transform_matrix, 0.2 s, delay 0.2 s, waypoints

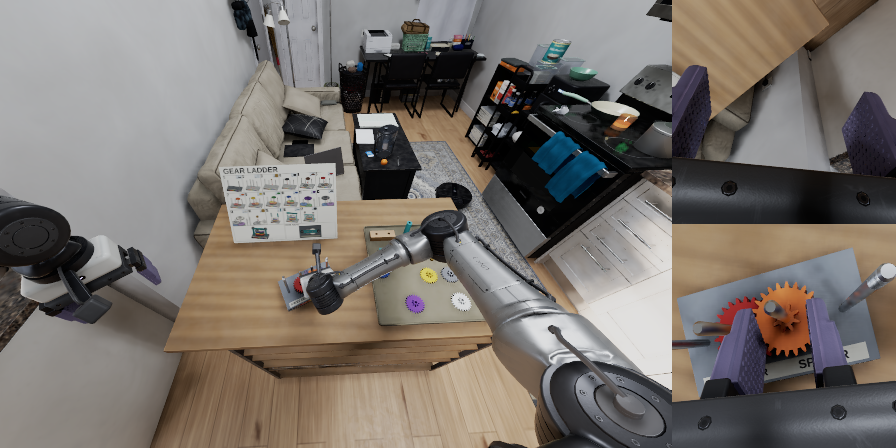R 523 -213 96, 67 -24 -71, -33 -94 0, 31. L 585 137 376, 0 0 -100, 0 100 0, 94. Base. Head -40 50. Camera 219 -50 751, 49 -41 -77, -64 -77 0
right matrix: 0.665 -0.334 0.668 0.523 -0.236 -0.943 -0.236 -0.213 0.708 0.000 -0.706 0.096; gripper: 0.031
left matrix: -1.000 -0.001 0.000 0.585 -0.001 1.000 0.000 0.137 0.000 0.000 -1.000 0.376; gripper: 0.094
base: 0.000 0.000 0.000
head: -0.697 0.872

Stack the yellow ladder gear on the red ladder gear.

right matrix: 0.664 -0.330 0.671 0.501 -0.236 -0.944 -0.231 -0.220 0.710 -0.005 -0.705 0.111
left matrix: -1.000 -0.001 0.000 0.585 -0.001 1.000 0.000 0.137 0.000 0.000 -1.000 0.375
head: -0.696 0.872
